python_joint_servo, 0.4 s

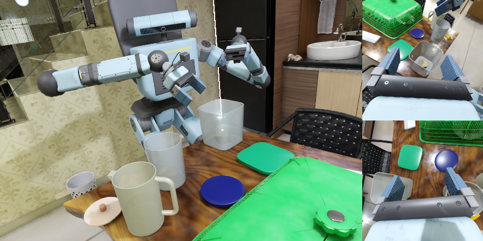R joints 101 58 -93 114 -107 53 43, 637 -248 305, 64 35 -69, 40 -91 -9, 94. L joints 50 34 -34 132 -121 65 16, 502 90 347, 53 -78 -33, -83 -55 -2, 94. Torso joints 214. Camera 1261 -701 539, -79 48 -39, 57 81 -13
right.servo_j([1.762, 1.005, -1.617, 1.984, -1.868, 0.928, 0.746])
right.gripper.move(0.094)
left.servo_j([0.865, 0.592, -0.588, 2.306, -2.120, 1.139, 0.284])
left.gripper.move(0.094)
torso.move(0.214)

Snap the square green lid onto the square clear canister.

right.servo_j([1.820, 0.987, -1.694, 1.972, -1.977, 1.022, 0.869])
left.servo_j([0.863, 0.593, -0.588, 2.307, -2.121, 1.137, 0.283])
torso.move(0.216)
